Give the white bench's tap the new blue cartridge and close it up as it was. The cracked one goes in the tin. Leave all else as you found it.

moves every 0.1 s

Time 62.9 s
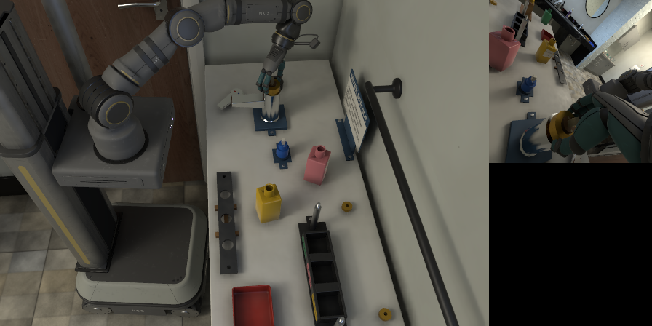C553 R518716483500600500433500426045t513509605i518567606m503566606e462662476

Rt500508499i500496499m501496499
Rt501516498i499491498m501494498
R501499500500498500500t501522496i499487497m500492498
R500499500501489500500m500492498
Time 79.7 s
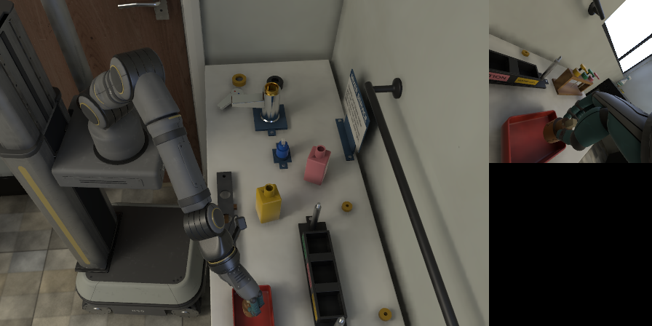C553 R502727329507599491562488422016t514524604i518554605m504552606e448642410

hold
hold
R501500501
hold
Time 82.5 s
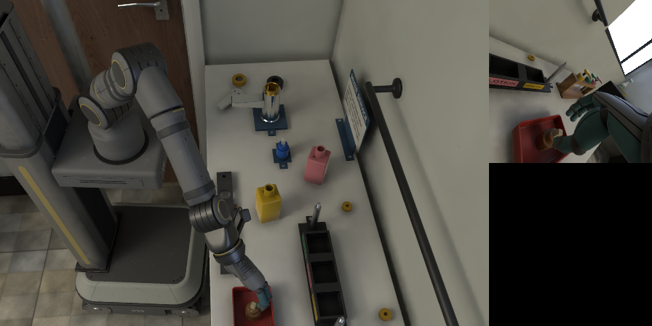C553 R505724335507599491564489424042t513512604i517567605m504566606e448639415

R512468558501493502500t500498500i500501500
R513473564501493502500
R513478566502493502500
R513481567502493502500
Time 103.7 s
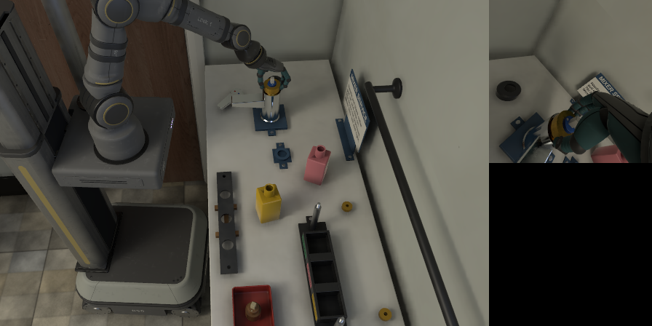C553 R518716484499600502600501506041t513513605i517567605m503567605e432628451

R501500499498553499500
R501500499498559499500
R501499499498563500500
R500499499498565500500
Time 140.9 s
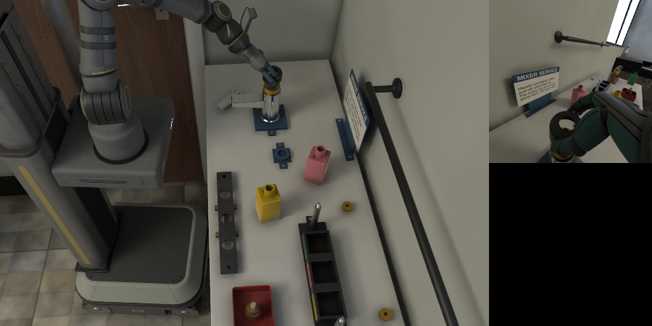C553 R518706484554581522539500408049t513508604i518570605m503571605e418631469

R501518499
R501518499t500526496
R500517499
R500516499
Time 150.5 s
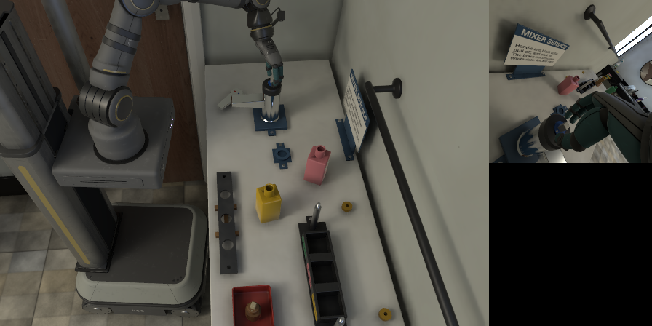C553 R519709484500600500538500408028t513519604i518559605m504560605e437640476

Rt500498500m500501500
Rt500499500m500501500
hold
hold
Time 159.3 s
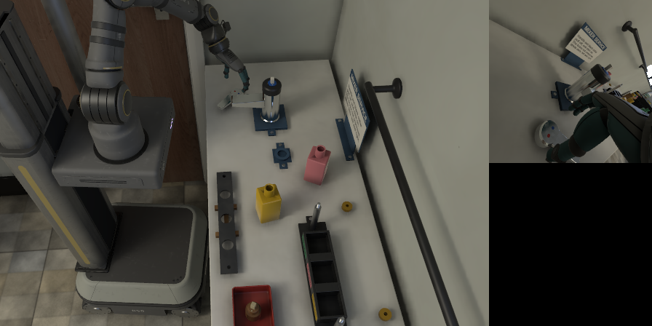C553 R492734506500600500574500432070t513498604i518580605m503580605e423640482

R501501499500499500500
hold
hold
hold
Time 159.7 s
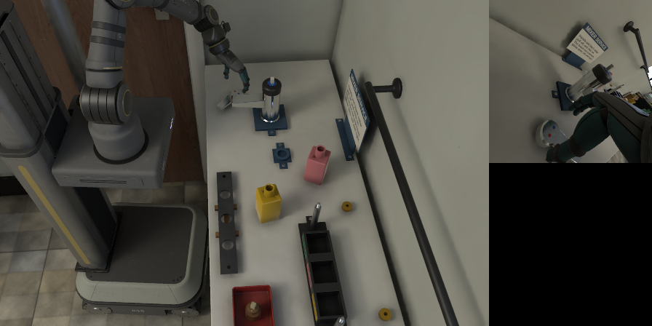C553 R492735506500600500574500433070t513498604i518580605m503580605e423640482

R501509499500498500500t500503500i500498500
R501519500500497500500t500511501i500494501m500497500
R502527500500496500500t500502500i500499500m500498500
R501528500t500507500i500496500m500498500
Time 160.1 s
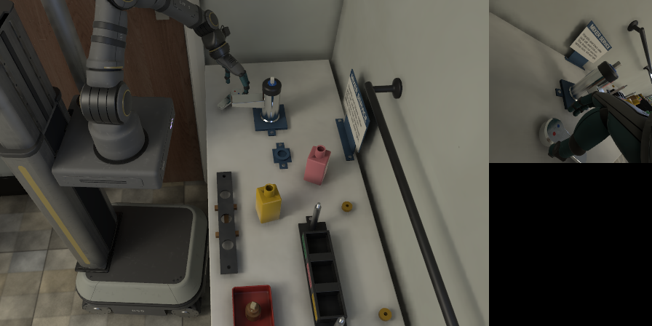C553 R492740507500600500576500435061t513504605i518576606m503579605e424642484

R501524499t501521498i500487499m500492499
R500519499t500500499i500501500m500499500
R500512499t500493500i500503500m500499500
R501507499t499487500i500507500m500502500
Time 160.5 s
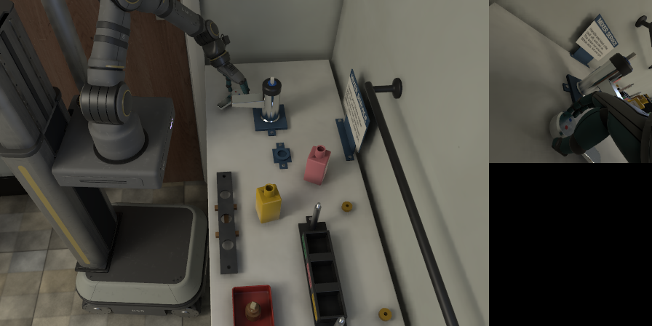C553 R492747507500600500577500436053t513509604i518574606m503576605e424646488

Rt500493500
Rt500498500
R500500499
hold
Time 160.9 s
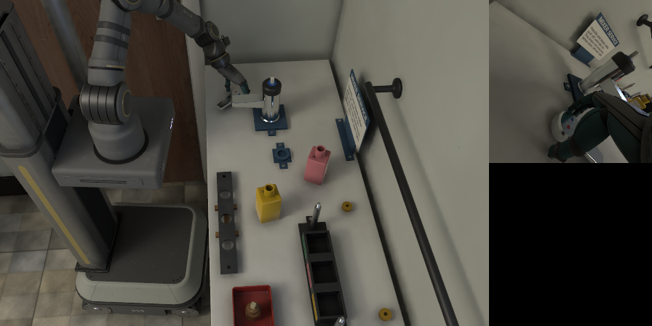C553 R493748507500600500577500436061t513502605i518576606m503576605e425647488

hold
R501499498500502501500
R502499497500504501500
R502500497500506500500
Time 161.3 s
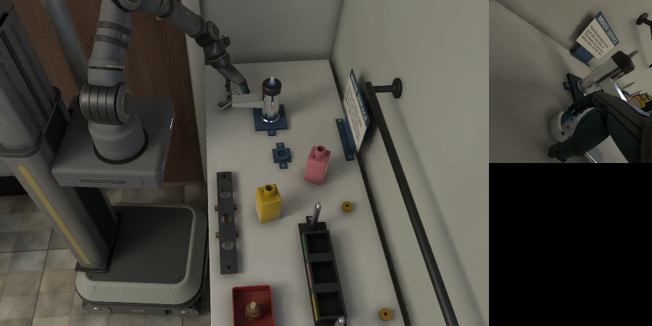C553 R493748506500600500576500435061t513502605i518576606m503576605e425647488

R502500497500505500500
R501500498500504500500
hold
hold
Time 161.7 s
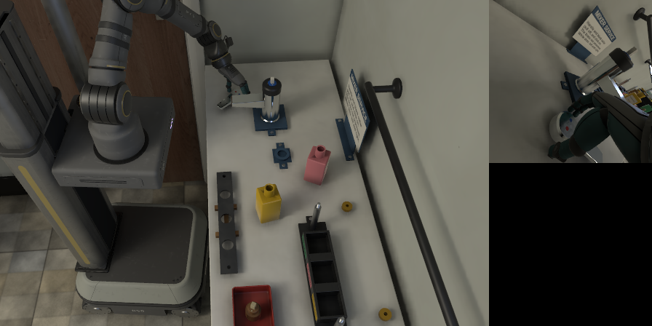C553 R493748506500600500572500431061t513502605i518576606m503576605e426647488

hold
Rt500502500i500499500m500497500
Rt500504500i500497500m500495500
Rt500504500m500495500
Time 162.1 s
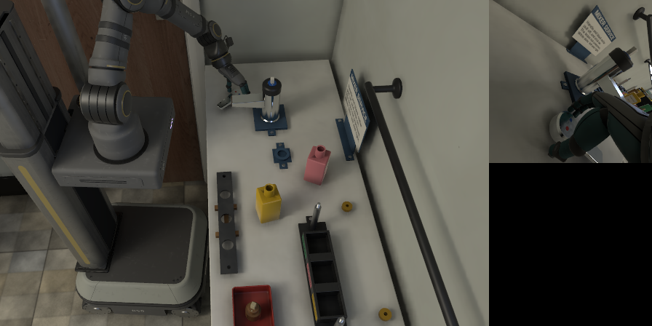C553 R493748506500600500572500431058t513504605i518575606m503574605e426647488

Rt500504500i500497500m500495500
Rt500504500i500497500m500495500
Rt500504500i500497500m500495500
Rt500504500i500497500m500495500
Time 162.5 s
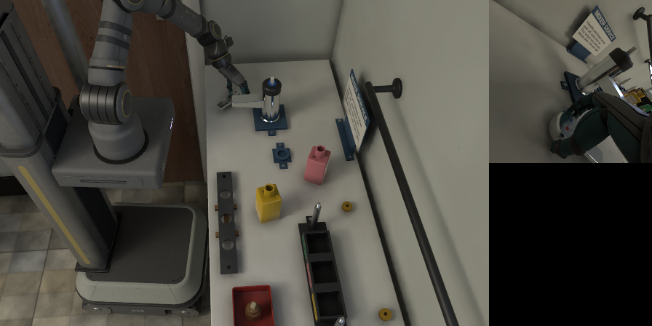C553 R493748506500600500572500431050t513508605i517572606m503568605e426647488

Rt500504500i500496500m500495500
Rt500504500m500495500
Rt500504500i500496500m500495500
Rt500499500i500495500m500501500
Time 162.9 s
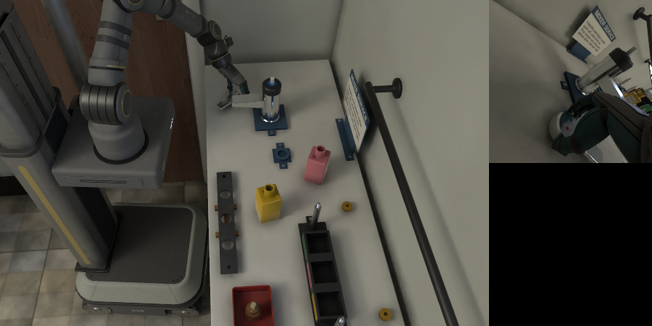C553 R493748506500600500572500431041t513512605i517568606m503563605e426647488

Ri500495500m500501500
Ri500494500
Rt500505499i500497499m500498499
Rt501516498i500492498m500494499
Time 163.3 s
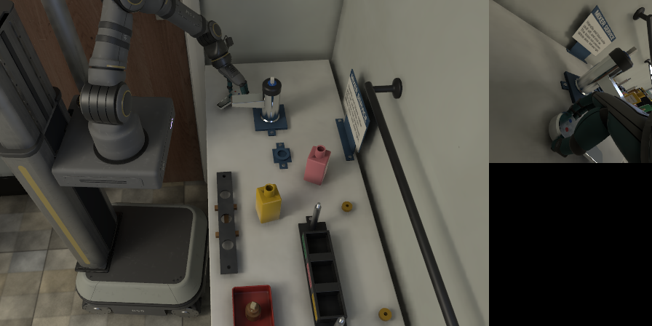C553 R493748506500600500572500431041t513510605i518563606m503564605e426647488

Rt502525495i500487497m500492498
R501498499t502526494i500485496m500492498
R501489499i499483496m501491498
R501478499500502500500t501518497i499487498m501493499
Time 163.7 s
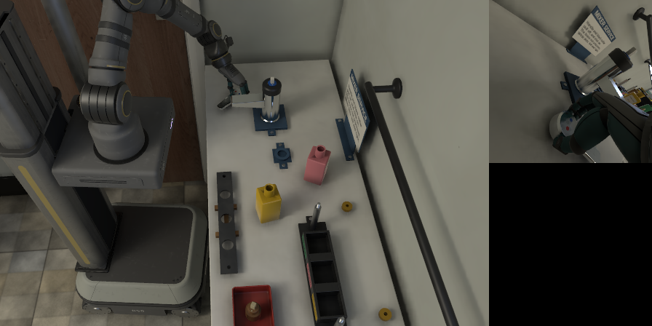C553 R493747506500600500572500431036t513514604i518563605m503562605e426647488

R501464498500506500500t501517497i499488498
R503454497500512500500m500494498
R506445494500517500500t502521496i499486497m500493498
R510441491500520500500t502523495i499485497
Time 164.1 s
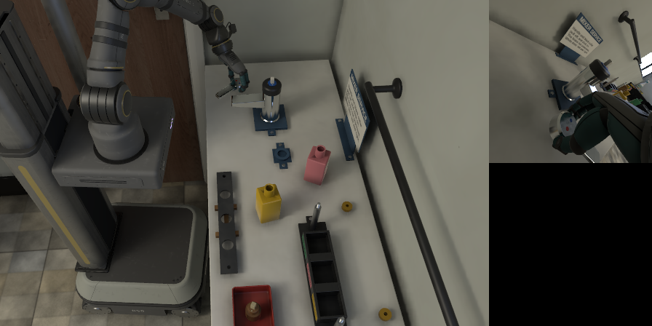C553 R494733505500600500564500423037t513513604i518563605m503562605e425641483

R515439486500521500500t502525494i499483496m501492497
R519441482500521500500
R524444477500521501500
R529448473500521501500
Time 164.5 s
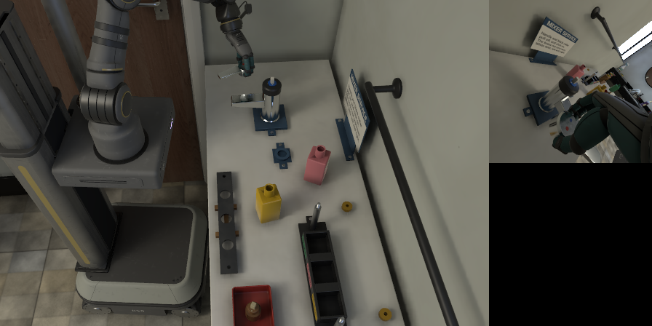C553 R500713500500600500543500410036t513513604i518563605m503561605e427638478

R534455468500521500500
R538463465500521500500
R538474465500519500500
R534487468500516500500
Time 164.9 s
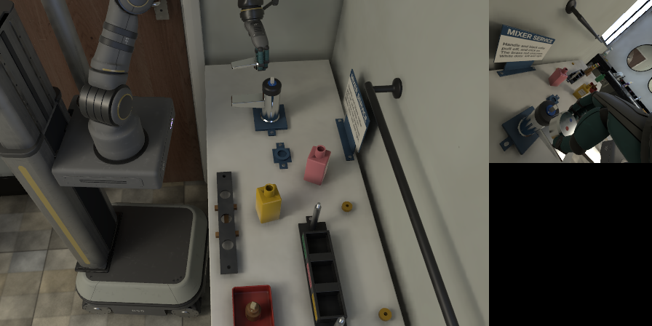C553 R512700489500600500520500402036t513513604i518563605m503561605e436640477

R524501477500512500500
R515511486500508500500
R507512493
hold
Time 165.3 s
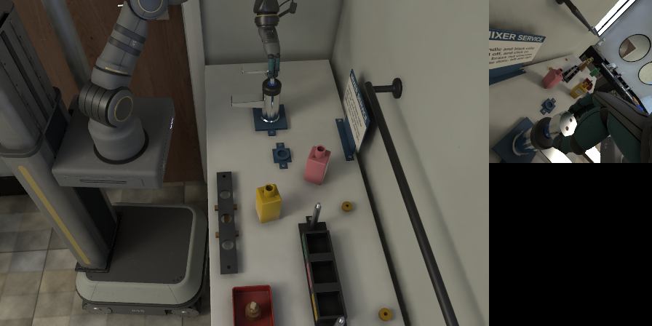C553 R518702484500600500509500400036t513513604i518563605m503561605e442644478

hold
hold
hold
R501500499500499502500
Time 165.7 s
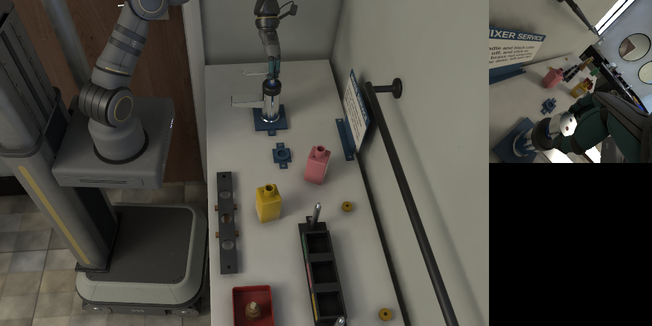C553 R518703483500600500509500400036t513513604i518563605m503561605e442644478

R501502499500498504500
R501503499499498505500
R501504499499498504500
R500507499500499503500
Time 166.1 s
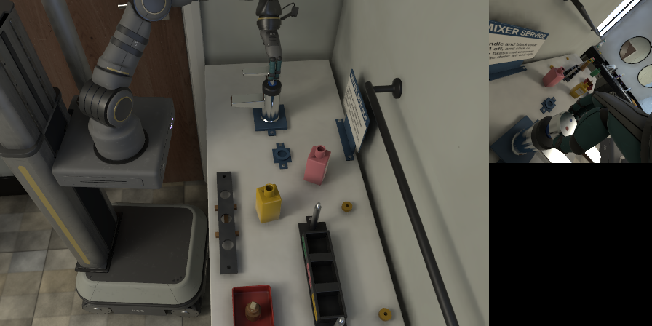C553 R518704483495600499511500401036t513513604i518563605m503561605e443646479

R500511498
R500514498
R500513499
R500509499
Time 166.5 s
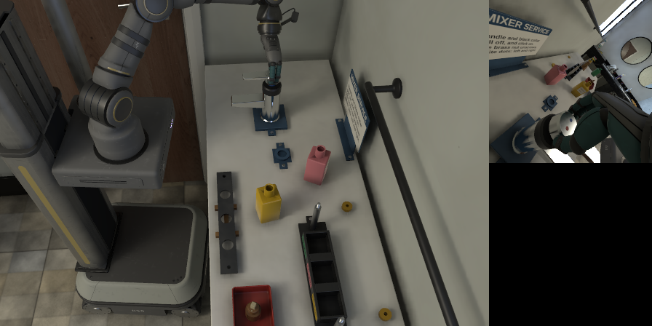C553 R518708483494600500511500401036t513513604i518563605m503561605e444647479

hold
hold
hold
hold
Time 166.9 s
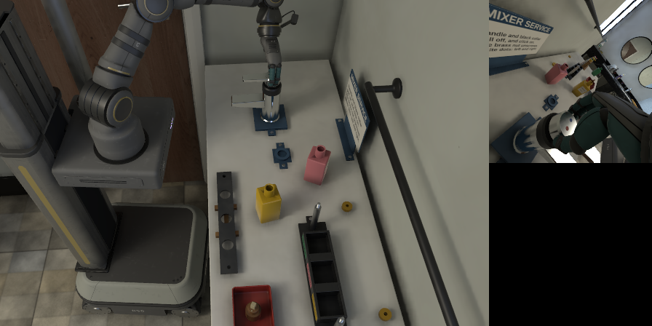C553 R518709483494600500511500401036t513513604i518563605m503561605e444647479

Rt503537487i499475492m501487495
Rt504545481i499470489m501484494
Rt504545480i499469488
R500501499t505546478i501467487m501482493
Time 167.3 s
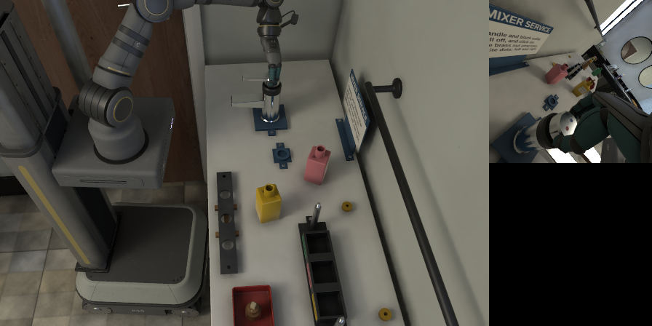C553 R518709483494600500511500401035t513514605i517563605m503561605e444647479

R500505499
R501510500
R501515499
R500518499
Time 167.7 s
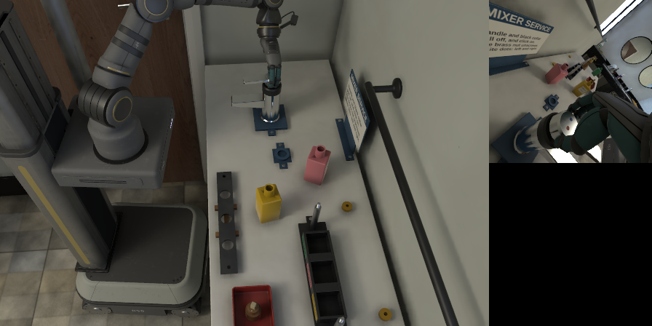C553 R518710483495600500511500401034t511515604i520563605m503561605e444647480

R500518500
R501517500
Rm501484495
hold
